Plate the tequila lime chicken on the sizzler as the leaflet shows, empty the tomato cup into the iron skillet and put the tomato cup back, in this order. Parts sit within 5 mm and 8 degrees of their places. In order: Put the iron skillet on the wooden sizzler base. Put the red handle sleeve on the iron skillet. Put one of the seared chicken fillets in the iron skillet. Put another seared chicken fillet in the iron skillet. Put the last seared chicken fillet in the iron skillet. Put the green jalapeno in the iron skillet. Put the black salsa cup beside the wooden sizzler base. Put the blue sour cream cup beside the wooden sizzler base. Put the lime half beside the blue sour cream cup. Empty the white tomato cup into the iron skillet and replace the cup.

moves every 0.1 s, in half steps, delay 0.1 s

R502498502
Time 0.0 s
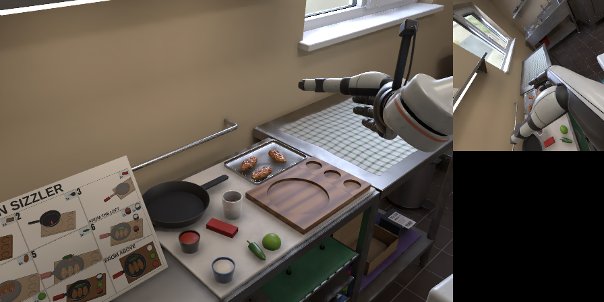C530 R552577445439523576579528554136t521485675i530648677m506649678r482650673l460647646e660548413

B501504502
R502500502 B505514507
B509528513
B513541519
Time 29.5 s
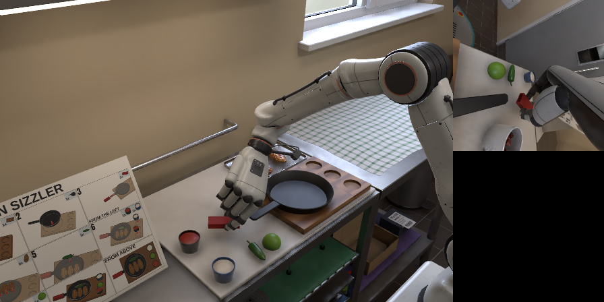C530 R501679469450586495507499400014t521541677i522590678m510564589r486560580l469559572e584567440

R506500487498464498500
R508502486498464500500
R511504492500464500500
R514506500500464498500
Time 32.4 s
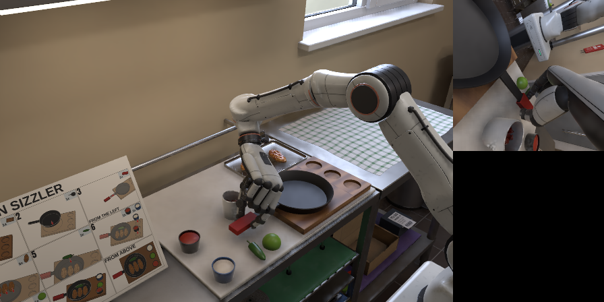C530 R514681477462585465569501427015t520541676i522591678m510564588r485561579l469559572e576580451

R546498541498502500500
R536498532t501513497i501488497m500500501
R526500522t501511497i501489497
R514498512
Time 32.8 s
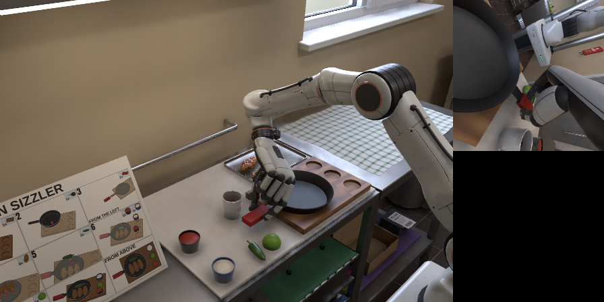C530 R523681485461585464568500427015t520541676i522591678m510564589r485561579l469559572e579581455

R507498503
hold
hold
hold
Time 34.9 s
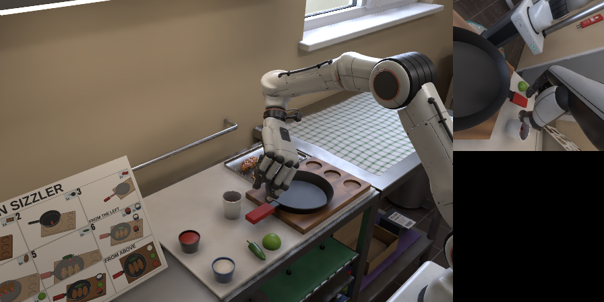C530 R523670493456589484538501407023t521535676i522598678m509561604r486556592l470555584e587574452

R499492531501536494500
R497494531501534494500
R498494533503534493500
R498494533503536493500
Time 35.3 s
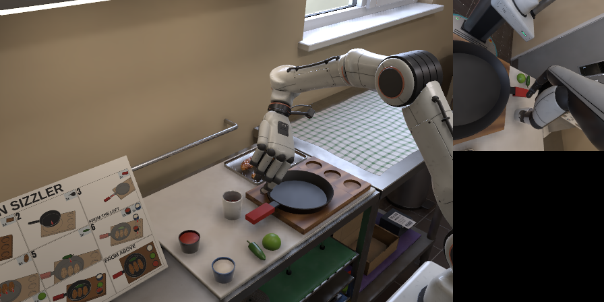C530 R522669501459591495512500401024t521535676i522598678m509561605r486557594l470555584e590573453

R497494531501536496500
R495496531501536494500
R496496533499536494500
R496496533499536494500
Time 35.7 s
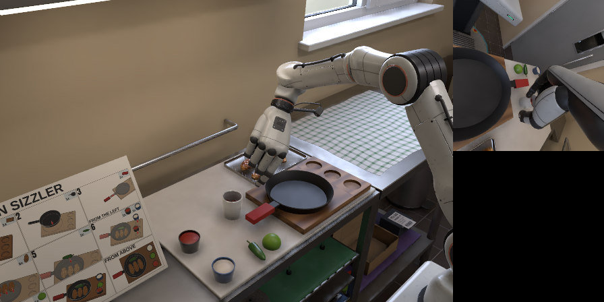C530 R521668509465593506484500401024t521535676i522598678m509561605r486557594l470555584e592573453

R496496533499536494500
R495496531501536494500
R498496533499536494500
R498496533499536496500
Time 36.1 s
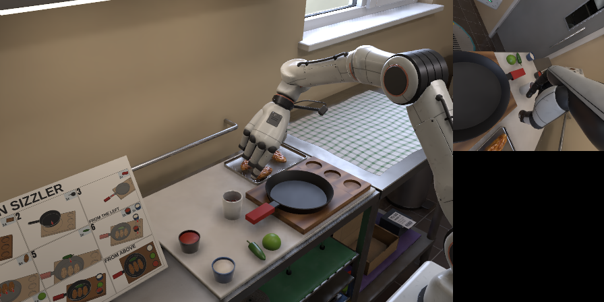C530 R521668517473595513458500409024t521535676i522598678m509561605r486557594l470555584e593573454

R496496533499536496500
R496496533499536496500
R496496533497536496500
R496496533497536496500
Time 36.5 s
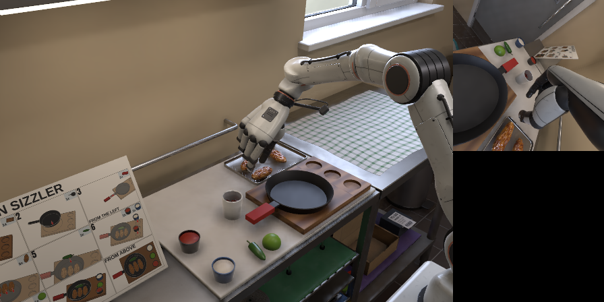C530 R520668525481597517434500425024t521535676i522598678m509561605r486557594l470555584e594573455

R496498533497536496500
R496498533497536496500
R496498533497536496500
R498498533497536496500
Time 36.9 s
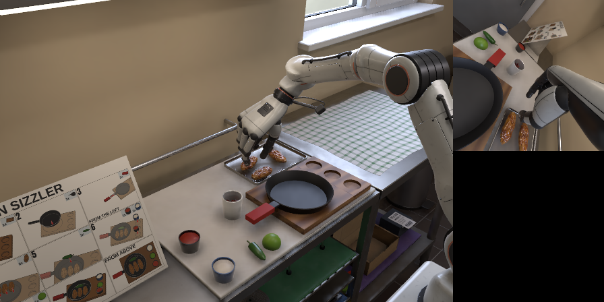C530 R519668533490598517416501446024t521535676i522598678m509561605r486557594l470555584e594574456

R498500535498536498500
R498500535498536500500
R498500533498536498500
R498500533496536499500
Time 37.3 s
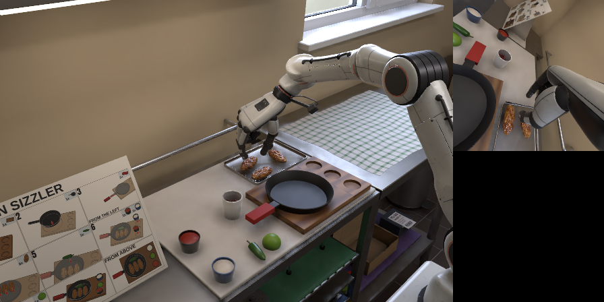C530 R519669541496599515404501471024t521535676i522598678m509561605r486557594l470555584e594575456

R498502533496536501500
R498502535498534502500
R498504533498534502500
R500506533496536501500
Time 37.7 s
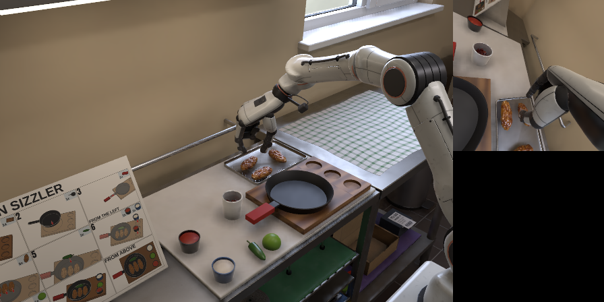C530 R518669549500599511400500498024t521535676i522598678m509561605r486557594l470555584e594576458

R500510533496536503500
R500512533496536503500
R499516529496536503500
R499520527497536505500
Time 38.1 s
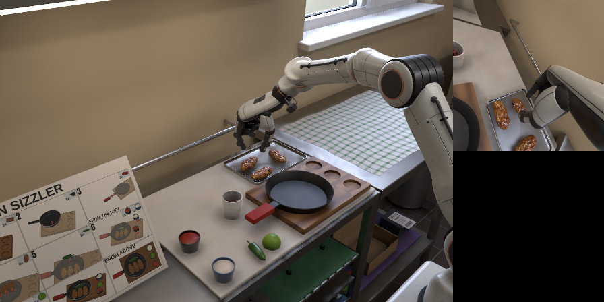C530 R518672556501600506403499526024t521535676i522598678m509562605r486557594l470555584e593578459

R500526520497532505500
R501530516496530503500
R500526510496524503500
R499520506498518502500
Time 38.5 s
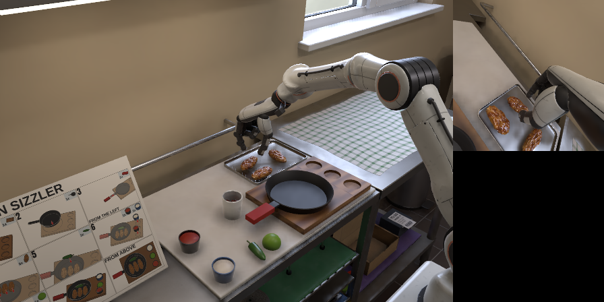C530 R518678561499600501413498549024t521535676i522598678m509562605r486557594l470555584e592580461

R501512504500510500500
hold
R500498498502500500500
hold
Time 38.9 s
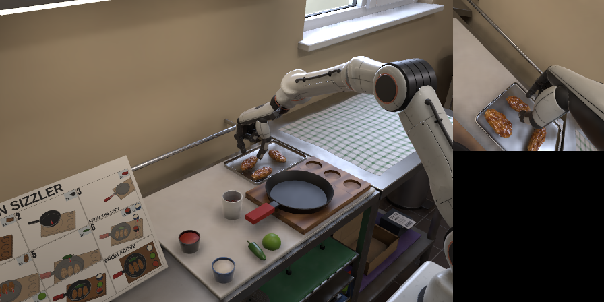C530 R518681562498600500416499555024t521535676i522598678m509562605r486557594l470555584e592580461

R502500498t501498500i500502500
R501510496t501497500i500503500
R499520494t500497500
R497530494502500500500
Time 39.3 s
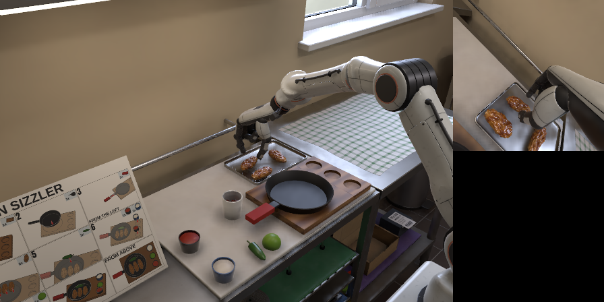C530 R518682562498600501416498555027t522533676i522601678m509562605r486557594l470555584e591580461

R497534496
R499526496
R502514498
R502506498
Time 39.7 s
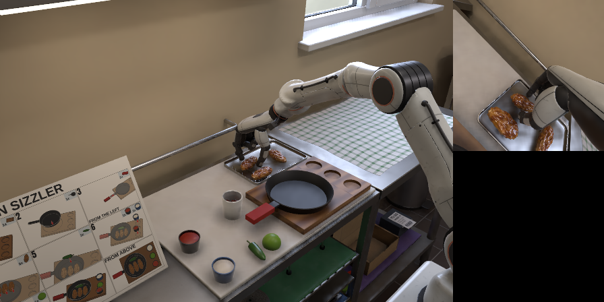C530 R517688561499600501416498555028t521532676i522601678m509562605r486557594l470555584e590582462

hold
hold
Rt500504500i500496500
Rt500510500i500490500
Rt500512500i500488500
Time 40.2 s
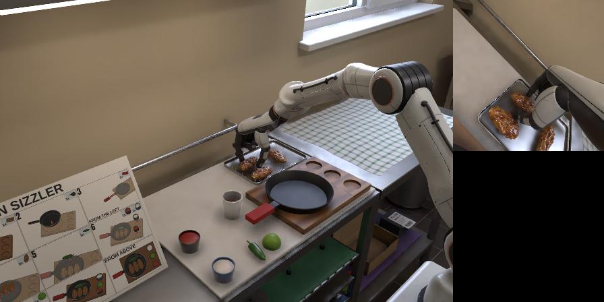C530 R517689561499600501416498555026t521533677i522599678m509562605r486557594l470555584e590582462

Rt500501500i500498500
Rt501509497i501491497m500500498r500500498l500501498
Rt502520494i503480493m500499495r500500496l501501496
Rt503531490i504472490r500500496
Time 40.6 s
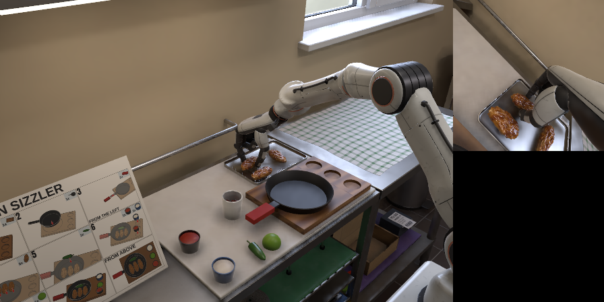C530 R517689561499600501416498555017t521539676i522592677m509562604r486557593l470556583e590582462

Rt503529491m500500495r500500496l501501496
R502496498t503529491m500500495r500500496l501501496
R502482498m500500496r500500496
R503462493500494502500m500500496r500501496l500501497
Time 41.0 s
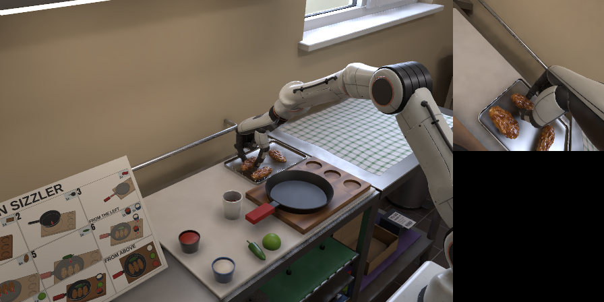C530 R517689561499600501416498555014t521541676i522590677m510561597r486557587l470557578e591582462

R507444484500482500500m500500496r499501496l500501497
R512440474500474500500m500500496r499501496l500501497
R519448460500466500500m500501496l500501497
R525460447498464498500r500502498l500501498
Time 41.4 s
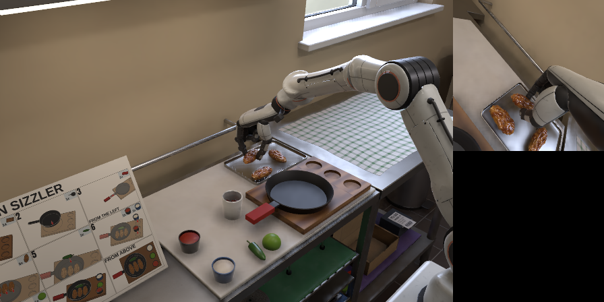C530 R519677557498600502409497542014t521541676i522590677m510561592r486558582l470558574e594576458

R528474440498462498500m499502498r500502498
R530484438498460498500
R532492438496462499500r499502499
R533494435496462501500
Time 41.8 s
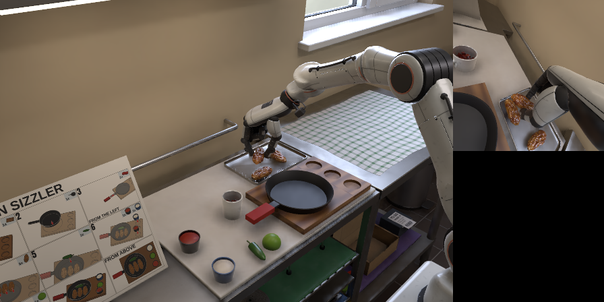C530 R525673544499600502401498514015t521541676i522590677m509564589r486560580l469559572e598571454

R533498433496460501500
R531498436496462499500
R533500435496462499500
R535498435496460499500
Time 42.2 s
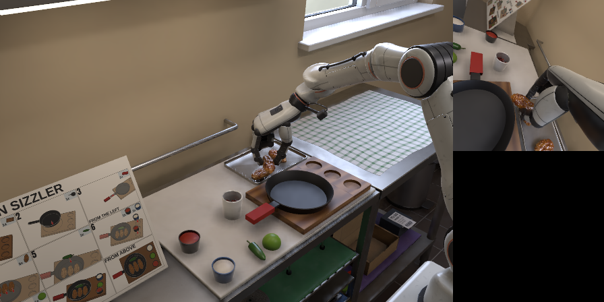C530 R531672530498600502401498485015t521541676i522590677m509564589r485561580l469559572e601568451

R535500435496460499500
R533502435498462498500
R533506435498462498500
R532506438496462499500
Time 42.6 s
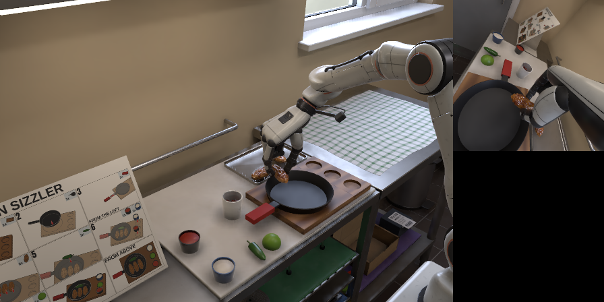C530 R538672516498600501410498457015t521541676i522590677m509564589r485561580l469559572e602565447

R529512444495464497500
R526518451497468496500
R520522464498476498500
R514520477496484499500
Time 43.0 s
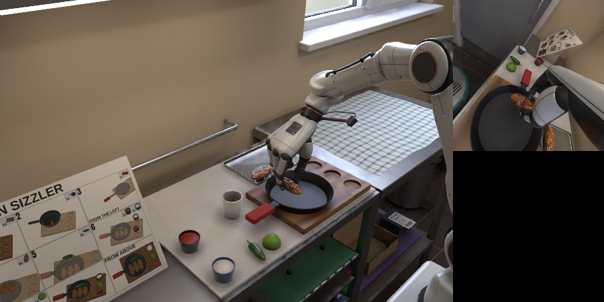C530 R544676505498600500423499436015t521541676i522590677m509564589r485561580l469559572e602564446

R506512489
hold
hold
R499506496
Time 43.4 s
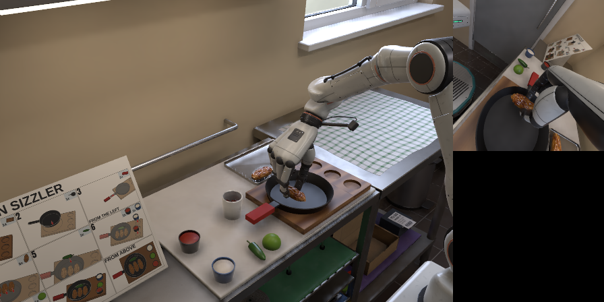C530 R545678503499600498426498432015t521541676i522590677m509564589r485561580l469559572e601565447

R497514494500498502500
R499524494
R501528496
R502522498
